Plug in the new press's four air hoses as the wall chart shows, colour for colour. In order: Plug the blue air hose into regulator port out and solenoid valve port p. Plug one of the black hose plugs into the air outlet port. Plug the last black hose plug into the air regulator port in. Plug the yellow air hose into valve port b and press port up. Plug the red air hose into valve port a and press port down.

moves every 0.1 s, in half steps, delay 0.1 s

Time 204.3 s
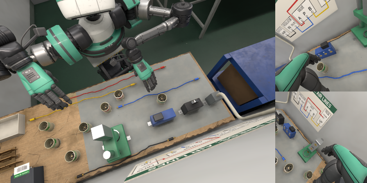C567 R416605297500600499560500420096t515488623i521606624m504606625r487607622l472604602e332606325 L493655328500600500439500580096t515512623i521394624m504394625r487393622l472396602e544616402

hold
Lm500502500
Li498500500m500519499r500511501l500502501
Li496500500m500544485r500542494l502524507
Li495500500m502554462r502563467l506554496
Lm502539457r503549448l507560468
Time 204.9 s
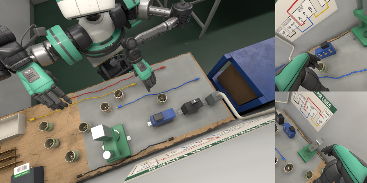C567 R416605297500600499560500420096t515488623i521606624m504606625r487607622l472604602e332605325 L493655328500600500439500580085t515512623i518395624m504429616r487425619l473412608e544616402

Li498500500m502516470l505537455
Ll501510466
Lm500501494
Lm500500496r500500498l500498495
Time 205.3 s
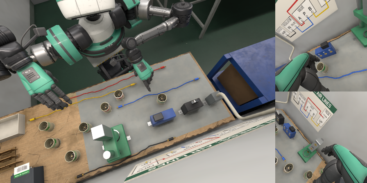C567 R416605297500600499560500420096t515488623i521606624m504606625r487607622l472604602e332605325 L493655328500600500439500580072t515512623i515395624m506456578r490460571l478462564e544616402

Rm500498500 Lm500500497r500499496l501499497
Ri498500500m500481499r500489501l500498501
Ri496500500m500456485r500458494l502476507 Lr500500498l500500499
Ri495500500m502446462r502437467l506446496 Lr500500499
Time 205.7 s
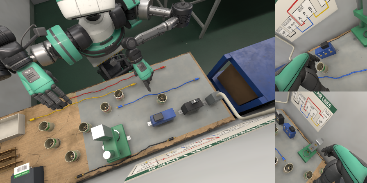C567 R416605297500600499560500420096t515488623i520606624m504593625r487598623l472602604e332606325 L493655328500600500439500580072t515512623i515394624m506456574r490460567l479461560e544616402

Rm502461457r503451448l507440468
Ri498500500m502484470r502479458l505463455
Rl501490466
Rm500499494
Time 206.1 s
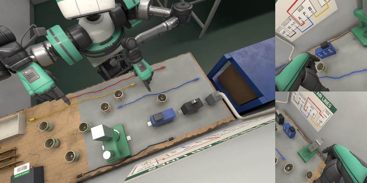C567 R416605297500600499560499420071t515488623i516605624m506544579r490540572l479537570e332606325 L493655328500600500439500580072t515512623i515394624m506456574r490460566l479461560e544616402

Rm500500496r500500498l500502495
Rm500500497r500500498l500501497
Rr500500498l501500498 L501502501500494503500
Rr500500498 L506504503500488506500e500494503
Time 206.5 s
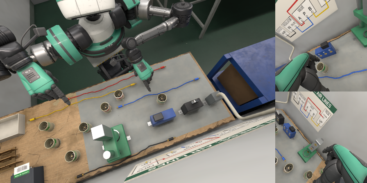C567 R416605297500600499560499420072t515488623i515606624m506544575r490540569l478539561e332606325 L493655328500600500439499579072t515512623i515394624m506456574r490460566l479461560e544616402

Rr500500498 L511508506501480510500e500488506
L515510507501470513500e501486507
Rr500501499 L520512509502462514500e501484507
L524514511501454516500e501478510
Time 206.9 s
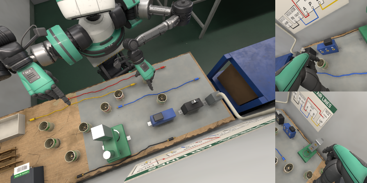C567 R416605297500600499560500420072t515488623i515606624m506544574r490539567l479539560e332606325 L495657329492600500426494567072t515512623i515394624m506456574r490460566l479461560e544614403

L529516514500444517500e502476514
L535514517498436518500e501474516
L540512519498428518500e504476518
L546514522497420517500e501476516
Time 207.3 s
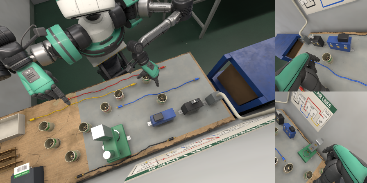C567 R416605297500600499560500420072t515488623i515606624m506544574r490540567l479539560e332605325 L501660332480598493406483531072t515512623i515394624m506456574r490460566l479461560e545609406

L550512527497414514500e501474518
L556506530495410513500e501470521
L557502534494406508500e497468523
L557504540494402506500e498470524
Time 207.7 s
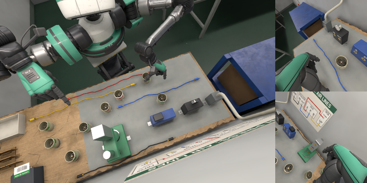C567 R416605297500600499560499420072t515488623i515606624m506544574r490540567l479539560e332605325 L512663337480595476409473470072t515512623i515394624m506456574r490460566l479461560e545604410

L557500543494400503500e498474524
R500498500 L555496544496400498500e498474524
L551494548496402496500e497476523
L547490549497406494500e496476525
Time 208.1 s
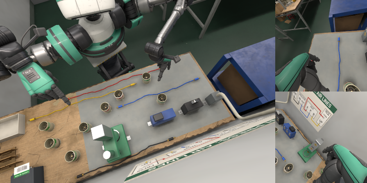C567 R416605297500600499560500420072t515488623i515606624m506544574r490540567l479539560e332606325 L525663346501594465452470418072t515512623i515394624m506456574r490460566l479461560e545598416

L540490551499410493500e496478525
L534488548500414492500e497482523
L528486545500422492500e497484523
L523488542502430490500e498488521
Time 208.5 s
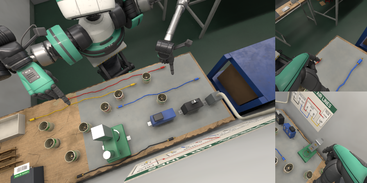C567 R416605297500600499560500420072t515488623i515606624m506544574r490540567l479539560e332606325 L534660357528592473510469405072t515512623i515394624m506456574r490460566l479461560e544593421

L516488537503438492500e497488517
L510490531503448494500e497490514
L508490523503460494500e498492513
L505492517502470496500e500496511
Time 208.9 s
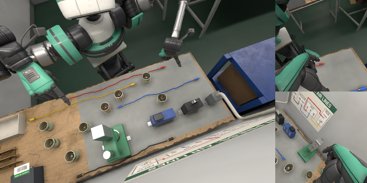C567 R416605297500600499560500420072t515488623i515606624m506544574r490540567l479539560e332606325 L538658365541591490547469417072t515512623i515394624m506456574r490460566l479461560e544591425

L503496511502480496500e500498506
L503498506501490499500e499498501
hold
L500500500
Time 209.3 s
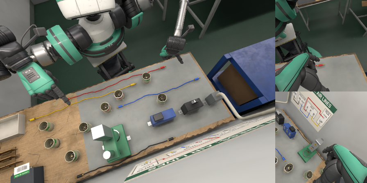C567 R416605297500600499560500420072t515488623i515606624m506544574r490540567l479539560e332606325 L539657367544590496556469423072t515512623i515394624m506456574r490460566l479461560e543590426

hold
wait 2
R499500499501502499500
R499504496504506496500
R500506492509510495500
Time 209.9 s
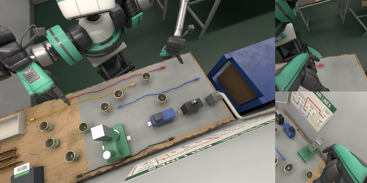C567 R416605297501600500559500419072t515488623i515606624m506544574r490540567l479539560e332606325 L539657367543590496556469423072t515512623i515394624m506456574r490460566l479461560e543590426

R500508489512514492500e499506499
R498510486514520489500e499510499
R498514483517524486500e499518496
R501518480522526485500e500518494
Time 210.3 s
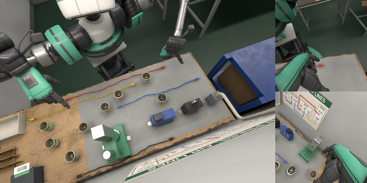C567 R416607294508599509549504413072t515488623i515606624m506544574r490540567l479539560e332608324 L539657367543590496556469423072t515512623i515394624m506456574r490460566l479461560e543590426

R503520477526530484500e502522490
R506524475529534484500e505522487
R508528473530536482500e506524486
R511532473532538484500e507526485
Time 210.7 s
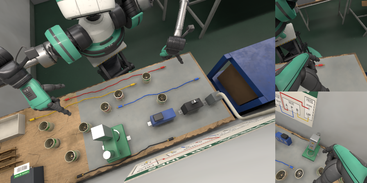C567 R417612290524594524529517406072t515488623i515606624m506544574r490540567l479539560e332612322 L539657367543590496556469423072t515512623i515394624m506456574r490460566l479461560e543590426

R515534472533542485500e512524481
R519542471536544488500e516524479
R523542472536544491500e519524476
R528544474537544493500e522520474 Le499496501
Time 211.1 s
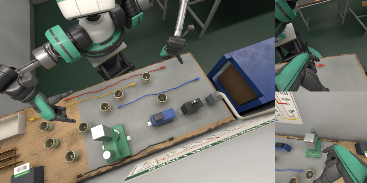C567 R422620284543582536503539408072t515488623i515606624m506544574r490540567l479539560e334618318 L539657367543590496556469423072t515512623i515394624m506456574r490460566l479461560e543590426

R532546475537546495500e523516472
R535548475535548500500e528514474 Le497498500
R536552477532550505500e529508472 Le501504501
R535554478529550508500e529506472
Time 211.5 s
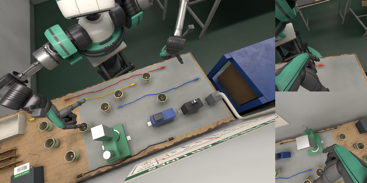C567 R429629279559571539475562425072t515488623i515606624m506544574r490540567l479539560e340621313 L539657367544590496556469423072t515512623i515394624m506456574r490460566l479461560e543589426

R533552480527550511500e530500474
R529552481524550513500e533494474
R526550481519552518500e536488474
R520550481514552520500e532484478
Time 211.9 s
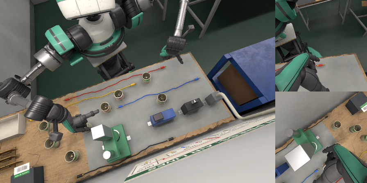C567 R436640274566569529447571453072t515488623i515606624m506544574r490540567l479539560e346622307 L539657367543590496556469423072t515512623i515394624m506456574r490460566l479461560e543590426

R513546479509552521500e533482480
R505542476505552523500e529476484
R496538476502552523500e530472485
R491532476498550524500e523472489
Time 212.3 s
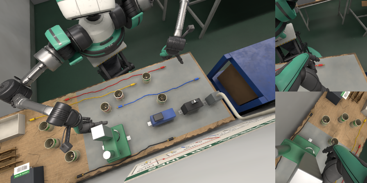C567 R439650268562578509424562482072t514488623i515606624m506544574r490540567l479539560e353618303 L539657367543590496556469423072t515512623i515394624m506456574r490460566l479461560e543590426

R484530471495550524500e526474489
R478528463494550522500t511503502e524472494 Le499498501
R473524457492550521500t519505504e521470496
R467522451492548521500t530507507e521472496
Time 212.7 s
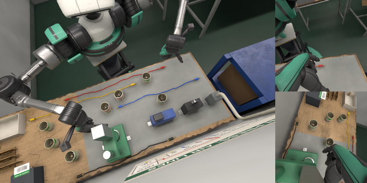C567 R435654265549586485414550506076t490484616i515606624m506544574r490540567l479539560e358611302 L539657369543590495556469423072t515512623i515394624m506456574r490460566l479461560e543590427

R466518447491548520500t540506508e526470495
R466514447491546517500t549505510e527476494
R465514442493544515500t557506512e526476495
R468514443495542513500t560504513e526478495
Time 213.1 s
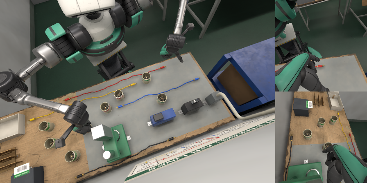C567 R428655260534588466412542521066t472494611i515606624m506544574r490540567l479539560e359606302 L539657369543590495556469424072t515512623i515394624m506456574r490460566l479461560e543590427

R500510486503500500500t567503515i500499500 L500502486
R509510492506494497500t570499515
hold
R502510476t556496507
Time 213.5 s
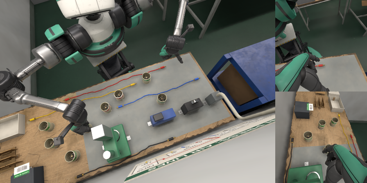C567 R426655261534587464411542517059t480500617i515604624m506544574r490540567l479539560e357605303 L538657368544590495556469423072t515512623i515394624m506456574r490460566l479461560e543590426

Rt558496507
Rt558494506
Rt557492506
Rt557491506
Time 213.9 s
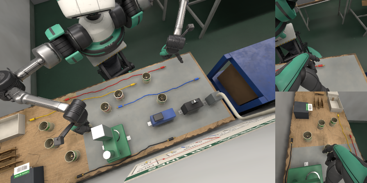C567 R427655261533588465411541518058t481501617i515604624m506544574r490540567l479539560e358604303 L539657368544590495556469423072t515512623i515394624m506456574r490460566l479461560e543590426

Rt557491506
Rt557491505
Rt557490505
Rt557489505
Rt555489505
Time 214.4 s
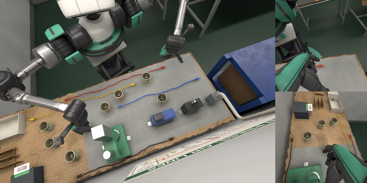C567 R426655261533588465411541518059t481500617i515604624m506544574r490540567l479539560e358605303 L539657368544590495556469423072t515512623i515394624m506456574r490460566l479461560e543590426

hold
hold
hold
Rt555491505
Rt555492505
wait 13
R502510482t542502509i500489502 Lt500495501i500504501
R500510492t536505507i500484499 Lt500490502i500510502
R494510508t533508501i500485495 Lt500488501i500511501
